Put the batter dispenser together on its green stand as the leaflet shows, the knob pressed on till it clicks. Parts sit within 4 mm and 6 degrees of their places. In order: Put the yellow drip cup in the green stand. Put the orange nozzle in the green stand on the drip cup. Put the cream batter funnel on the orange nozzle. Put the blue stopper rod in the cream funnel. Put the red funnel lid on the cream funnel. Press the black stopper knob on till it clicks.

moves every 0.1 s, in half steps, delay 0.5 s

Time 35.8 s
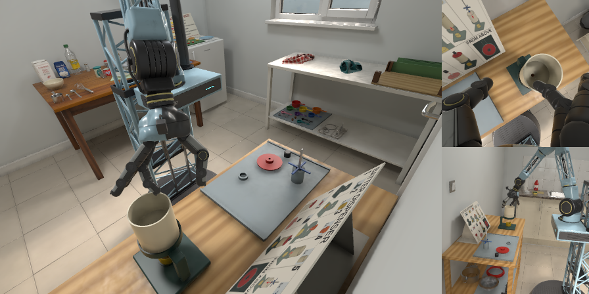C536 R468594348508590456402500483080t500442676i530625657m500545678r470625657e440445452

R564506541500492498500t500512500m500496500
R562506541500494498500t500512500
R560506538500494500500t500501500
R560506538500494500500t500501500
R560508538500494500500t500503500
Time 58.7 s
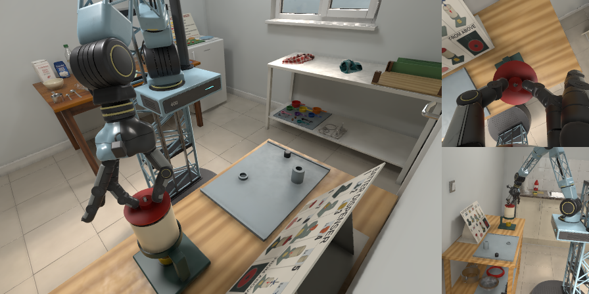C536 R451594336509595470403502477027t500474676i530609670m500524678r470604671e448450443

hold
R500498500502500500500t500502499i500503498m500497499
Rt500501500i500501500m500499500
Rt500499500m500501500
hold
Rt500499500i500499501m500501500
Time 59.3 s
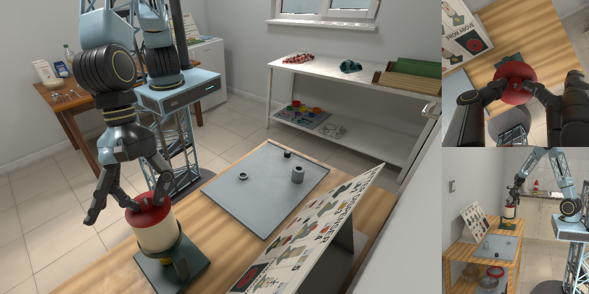C536 R451595336509595469403502477027t500474676i530609670m500524678r470604671e448450442

Rt500498500i500500501m500501500
Rt500495500m500504500
Rt500494500i500507495m500506500r500510494
Ri500507495r500513492
Ri500514489r500514491
Rt500500499m500499500r500511491
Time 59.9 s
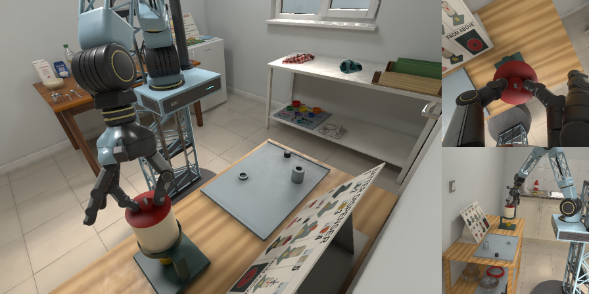C536 R451595336509595470403502477030t500472676i530609669m500526678r470604671e448450442

R500482502t500498500m500502500r500508493
R500456502t500495500i500506495m500505500
R500436502498492500500
R500428500500480498500r500502499
R504442504500470498500
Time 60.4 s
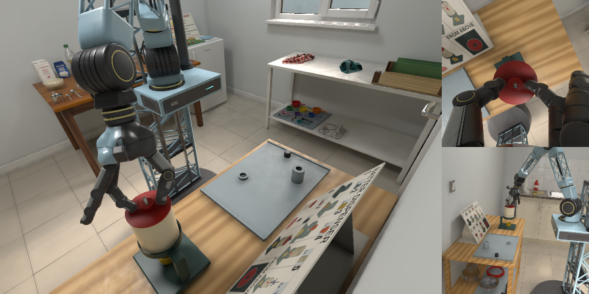C536 R451595336509595470403502477042t500466676i530617664m500531678r470618663e448450442

R512468512500466498500
R525490523500464498500
R533502533500464498500
R544506546498464498500
R558510556498464498500
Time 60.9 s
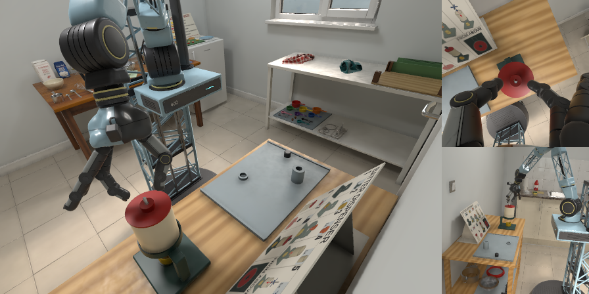C536 R451581336512595471405503468050t500462676i530625657m500536678r470625657e445446450

R567516565500464498500
R571522569500466498500
R573522573500470498500
R575522575500474498500
R575524573500476498500
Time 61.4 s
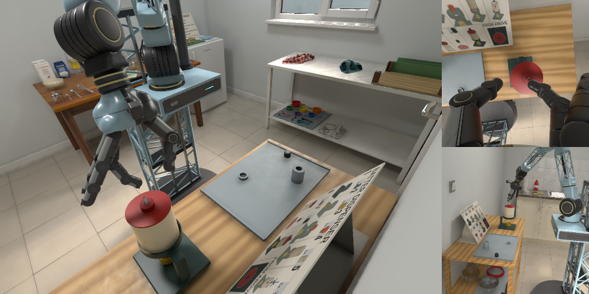C536 R460580345523594475421503439051t500462676i530625657m500536678r470625657e442444455

R575526571500476498500
R573526571500478498500
R573526571502480498500
R575526573502480500500
R575528573500480500500
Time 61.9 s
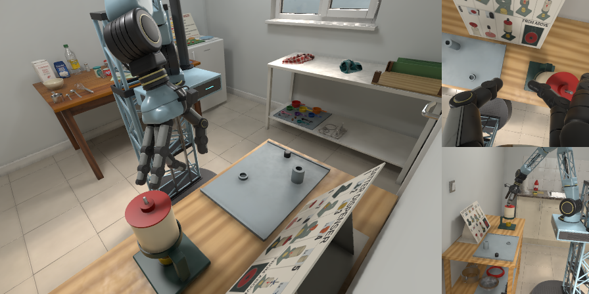C536 R480585364530594482442503419051t500462676i530625657m500536678r470625657e443442461

R575528573500480498500
R573528573500480498500
R573528569500478498500
R573530571500476498500e515508479
R573532569500476498500
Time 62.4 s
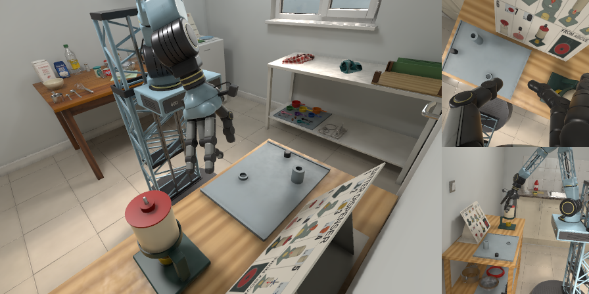C536 R500592383533594488459503409051t500462676i530625657m500536678r470625657e447442463

R571534569500476498500
R573536571500474498500
R573538571500472496500
R571540569500470496500
R569542565500468498500
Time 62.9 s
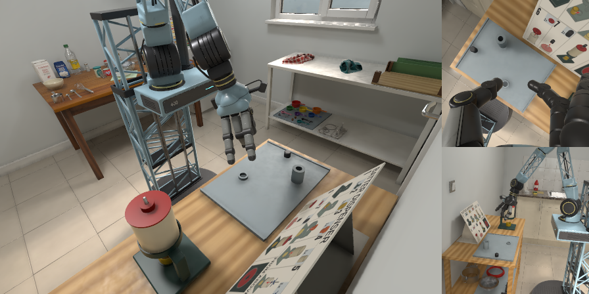C536 R520601403535593495478503402051t500462676i530625657m500536678r470625657e452444459

R567546565500466498500
R564548561500466498500
R558550552500466496500
R550550546498464496500
R542550538498464498500
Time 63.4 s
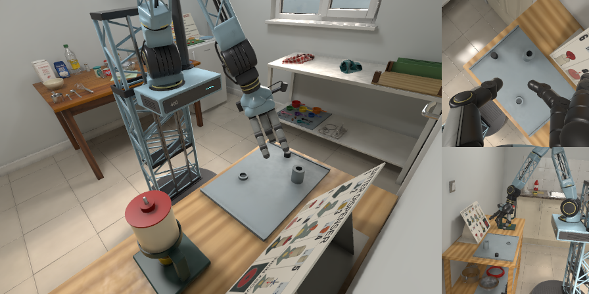C536 R539611421537593504504502400051t500462676i530625657m500536678r470625657e463449449

R533552529500464498500
R525552521500464498500
R515550513500466498500
R510544508500472498500
R506538504500480498500
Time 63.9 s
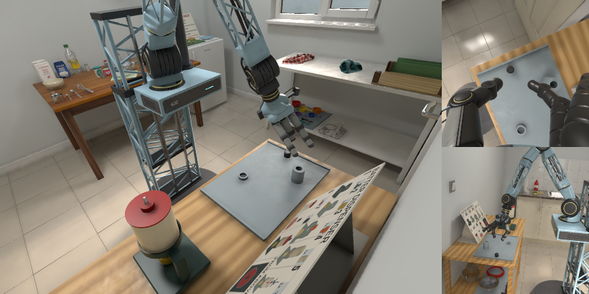C536 R554623435535592514533501406051t500462676i530625657m500536678r470625657e474458438

R500526500498488498500
R498512500
R500504500500498500500
hold
hold
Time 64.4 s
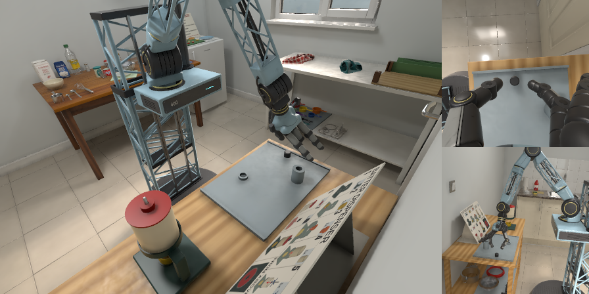C536 R560637440530592525563500422051t500462676i530625657m500536678r470625657e485473425

hold
R500514500t500502500m500497500
R500530500500502500500t500506500m500494500
R500534500t500509500m500491500
R500530500t500512500m500489500
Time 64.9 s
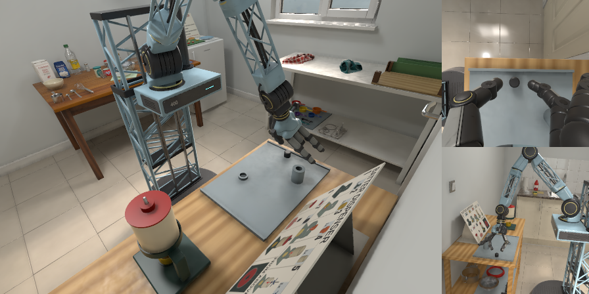C536 R560640440529592526566500425051t500462676i530625657m500536678r470625657e486474423

R500528500t500512500m500488500
R500526502t500512500m500488500
R500514500t500507498i500499501m500489497r500499501
R498504500t500515494i500496504m500476489r500496504
Rt500524488i500492507m500462479r500492507
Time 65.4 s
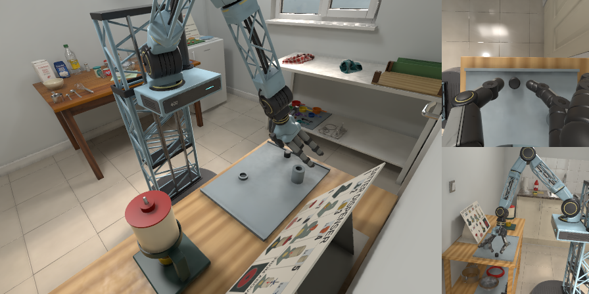C536 R560646440530592526565500424039t500468676i530625657m500530678r470625657e488479419

Rt500525488i500491507m500462479r500491507
R500500502t500528487i500492507m500459478r500492507
Rt500527488i500492506r500492506
Ri500492505r500492505
Ri500492505r500492505
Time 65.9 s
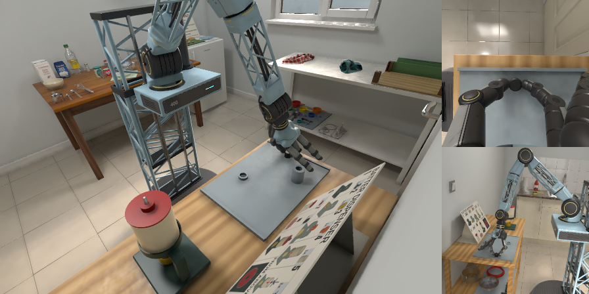C536 R560650440530592525565500424021t500476676i530623659m500521678r470623659e489482417

R500496500
R500472500500504500500i500493504r500493504
R500442500500508500500
R498414500500518500500i500494503r500494503
R498402500500526500500i500496502r500495502
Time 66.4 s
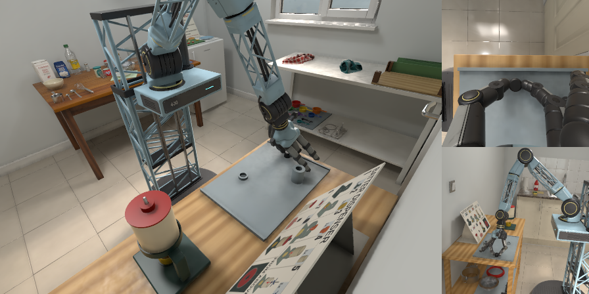C536 R560650441530592525565500424020t500477675i530609669m500521678r470609669e489482417

R494412498500532500500i500496502r500496502
R492430496500536500500i500496502r500496502
R483444485502536500500
R471448475502536500500
R460450460500536500500
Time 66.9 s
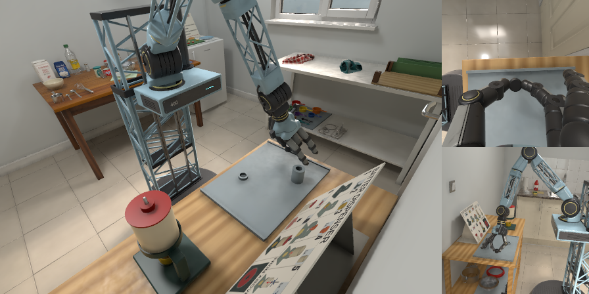C536 R560636440532592522558500418020t500477675i530600674m500521678r470600674e482468428

R450450452500536500500
R440452444500536500500
R431454435500536500500
R429456431500532500500
R427460429500530502500
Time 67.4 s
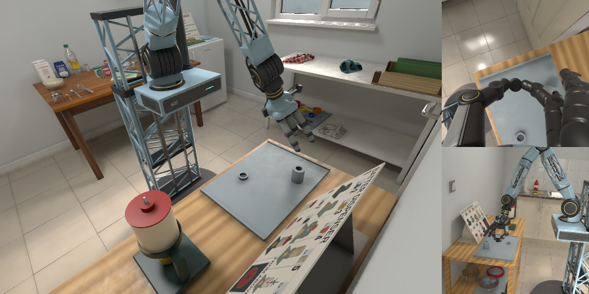C536 R555619436538592511527500404020t500477675i530596676m500521678r470596676e471454444

R425464427500528502500
R425466427500526500500
R423468427500524500500
R423470427500522502500
R425472427500520502500
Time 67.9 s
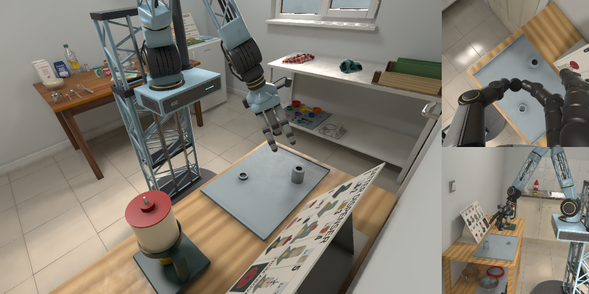C536 R538606420540592498495500400020t500477675i530596676m500521678r470596676e456445456

R425472425500520502500
R423474423500520502500
R423476425498520502500
R423476425498518500500
R423474425500518500500
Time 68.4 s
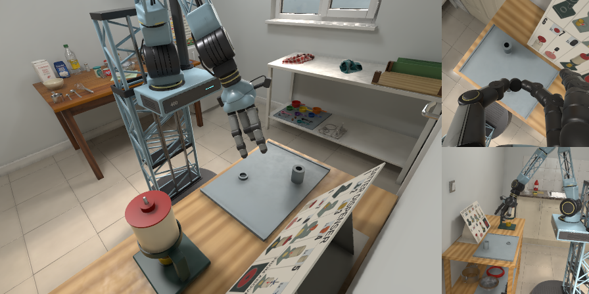C536 R517597400538592490473500404020t500477675i530596676m500521678r470596676e447442464

R423476425500520502500
R423476425500520502500
R423476425500522500500
R423478425500524500500
R423480425498526502500
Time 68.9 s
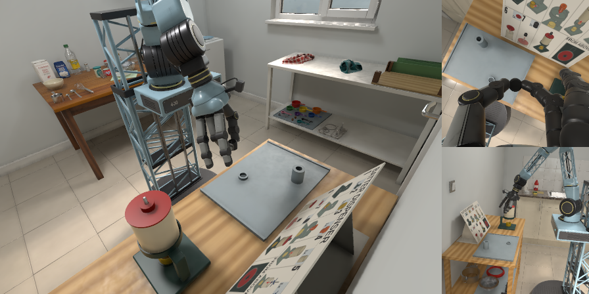C536 R497590380536592483456500410020t500477675i530596676m500521678r470596676e443441464

R425480425498526502500
R425480425500530500500
R425484427500534500500
R435490435498536502500
R446494446498538502500
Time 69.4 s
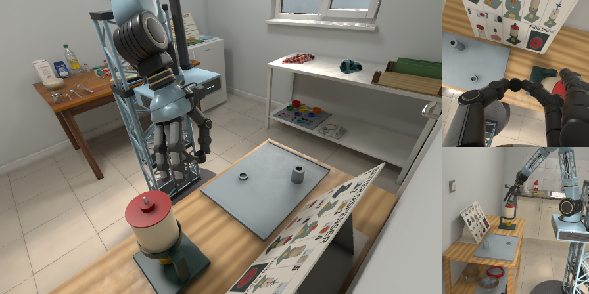C536 R476584360532592477439501421020t500477675i530596676m500521678r470596676e440442460

R461502462498536502500
R473508473498534500500
R487510485500528500500
R496510496500520502500
R500508500498510502500
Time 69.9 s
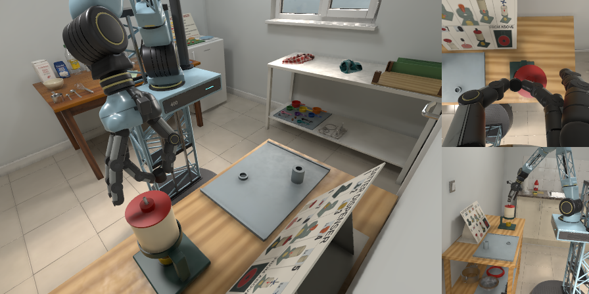C536 R456580341523592469418501443020t500477675i530596676m500521678r470596676e440445453

hold
R498502500500502500500
hold
R502500500
hold
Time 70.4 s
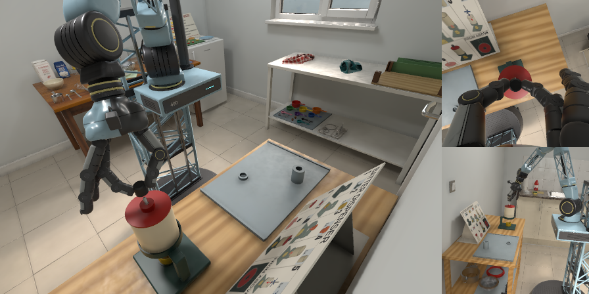C536 R451582336514592464406500465020t500477675i530596676m500521678r470596676e443446451

hold
hold
R500506502500500502500
R500512504498500504500
R502516502498500504500
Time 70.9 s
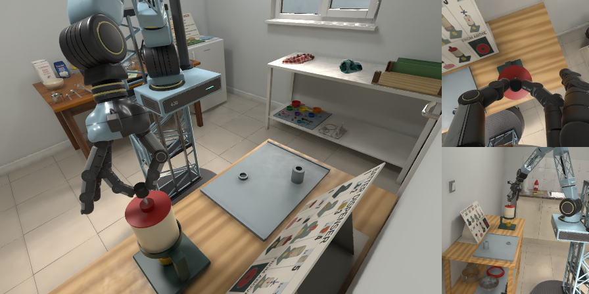C536 R451582336514592463406500466020t500477675i530596676m500521678r470596676e444446451

R502516502500500504500
R500516502
R500516500
R500514500
R500514500
R500516500
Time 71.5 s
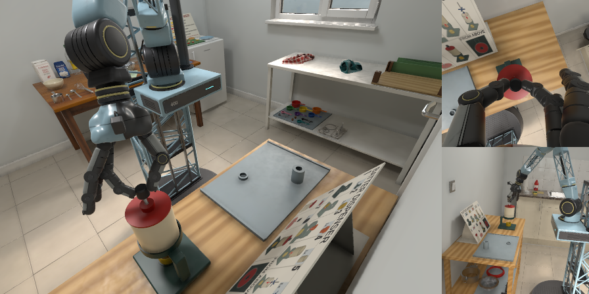C536 R451585336511592463406498466020t500477675i530596676m500521678r470596676e445446450

R500516500
R500520502500500500500
R500526502
hold
hold
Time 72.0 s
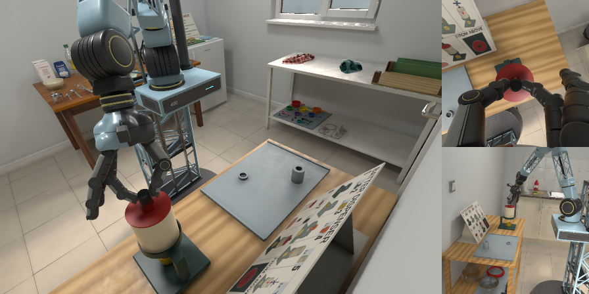C536 R451589336511592463406497466020t500477675i530596676m500521678r470596676e445447448

hold
R500508500
R500496500
R502484498
R502476500
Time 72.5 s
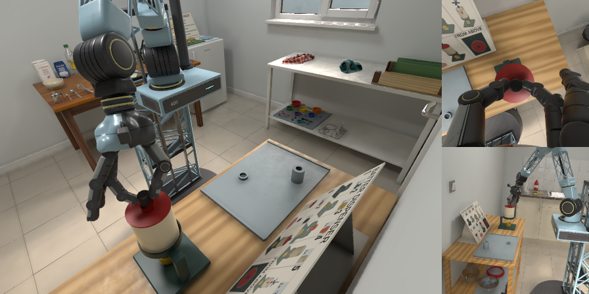C536 R451589336511592462406497466020t500478675i530596676m500521678r470596676e445447447

R500480502
R500490500
R500496498
hold
hold
hold
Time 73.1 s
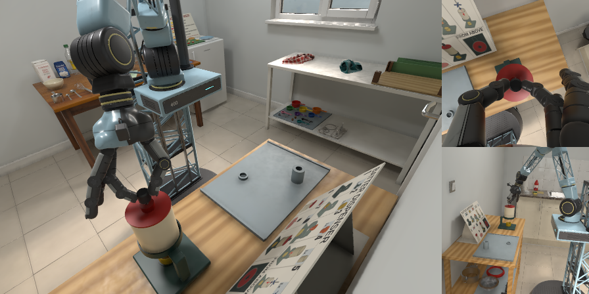C536 R451586337511592463406497466020t500478675i530596676m500521678r470596676e445446450

hold
R500508502
R500514502
R500516500
R500512500
R500510502
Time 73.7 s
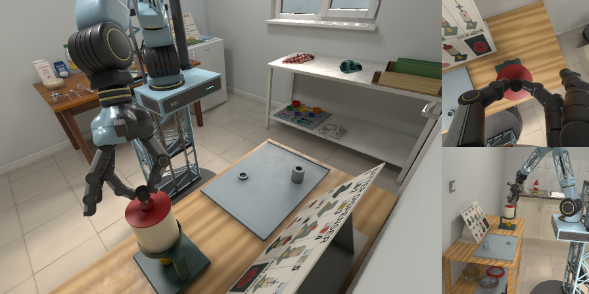C536 R451585336511592463406497466020t500478675i530596676m500521678r470596676e445446450

hold
hold
hold
Rt500514495m500478491
Rt500501500m500499500
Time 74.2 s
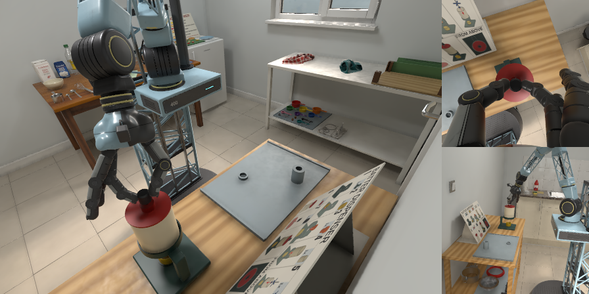C536 R451589337511592463406497466020t500478675i530596676m500521678r470596676e445447448

Rt500499500m500501500
R500498500
Rt500499499
Rm500500499
Rt500495500i500502499m500504500r500502499
R500494500t500490500i500515492m500509499r500515492
R500478502t500487501i500517490m500512500r500517490
R500458502t500490501i500516490m500509500r500516490
R500436504t500495500i500512491r500514490
R498424508t500498500i500512490r500513490
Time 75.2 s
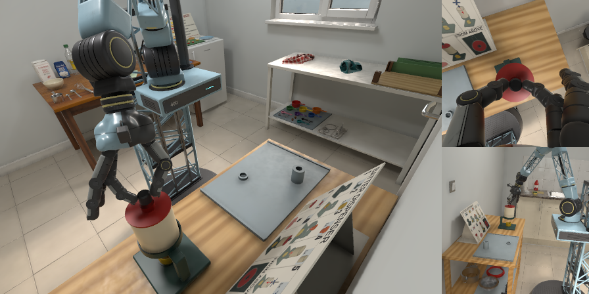C536 R451589337511592463406497466026t500475675i530596676m500524678r470596676e445447448

R498420510i500509492
R498424510i500506495
R498442508r500502498
R498462504
R500480502r500501499
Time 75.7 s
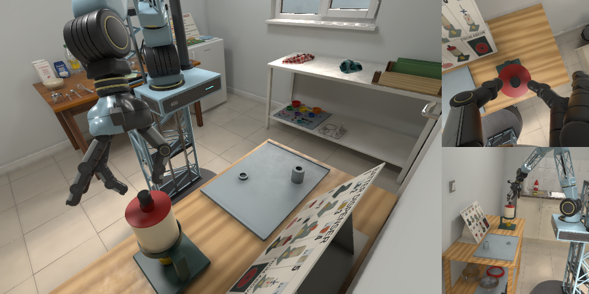C536 R451576338511592462406497466049t500463676i530618662m500535678r470619662e445444457

R500490502
hold
hold
hold
hold
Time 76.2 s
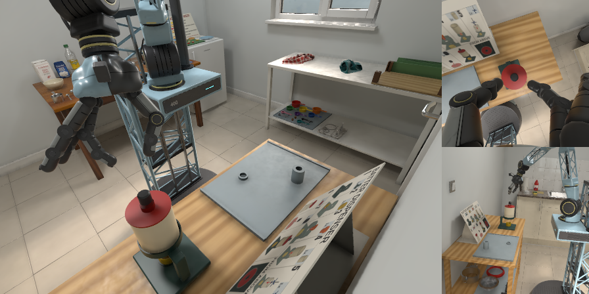C536 R450563339511592462406497466050t500463676i530624657m500536678r470624657e443441466

hold
hold
hold
hold
hold
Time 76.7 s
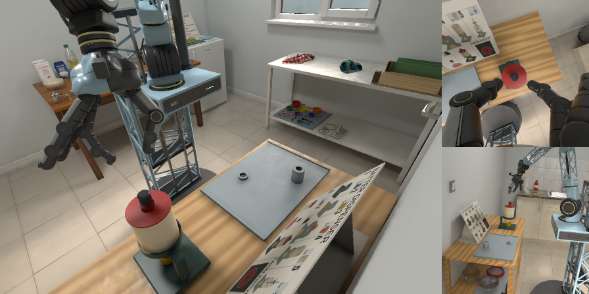C536 R450562340511592463406497466050t500463676i530624657m500535678r470624657e443441466

hold
hold
hold
hold
hold
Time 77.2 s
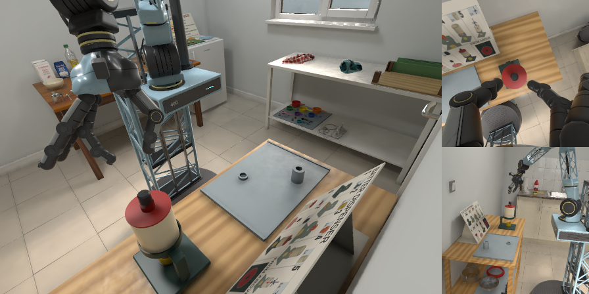C536 R450562340511592463406497466050t500463676i530624657m500536678r470624657e443441466

done
